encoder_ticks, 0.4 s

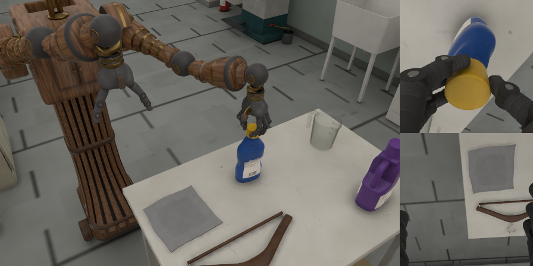R joints 108 -22 8 7 -114 -66, 673 25 495, 0 0 -100, 0 100 0, 126, tips 0 -75 145, 23 74 147, 0 74 147, -23 74 147. L joints 74 20 33 4 -107 6, 718 477 263, 0 4 -100, -91 -42 -2, 41, tips 0 32 144, 23 -5 147, 0 -27 146, -23 -22 146. Torso joints 831. Camera 1461 -161 1049, -67 37 -64, 50 87 -2
3271,1799,2143,2129,745,1298,126,0,-75,145,23,74,147,0,74,147,-23,74,147,2890,2281,2420,2091,832,2120,41,0,32,144,23,-5,147,0,-27,146,-23,-22,146,831

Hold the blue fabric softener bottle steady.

3261,1798,2162,2125,736,1300,126,0,-75,145,23,74,147,0,74,147,-23,74,147,2850,2287,2492,2117,810,1638,26,0,2,134,23,1,144,0,-7,140,-23,-2,139,832
